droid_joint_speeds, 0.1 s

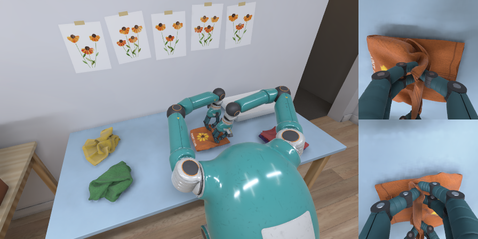R joints 121 64 -72 136 90 -78 11, 393 -59 69, 17 19 -97, 0 98 19, 0, tips 0 -5 142, 12 7 144, -12 4 143. L joints 133 24 -83 72 -80 98 -15, 510 -64 67, 0 18 -98, -1 -98 -18, 0, tips 0 7 142, 12 -8 145, -12 -8 145. Torso joints 320. Base. Camera -324 360 843, 77 -21 -60, -30 -95 -6

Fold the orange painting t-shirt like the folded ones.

[-0.19, 0.27, -0.03, 0.02, -0.08, 0.10, -0.28, 1.00, 0.000, 0.000, 0.000, 0.000, 0.000, 0.000, 0.000, 0.000, 0.000, 0.00, -0.40, -0.11, -0.59, -0.09, 0.05, -0.21, 1.00, 0.000, 0.000, 0.000, 0.000, 0.000, 0.000, 0.000, 0.000, 0.000, 0.000, 0.000, 0.000, 0.00]
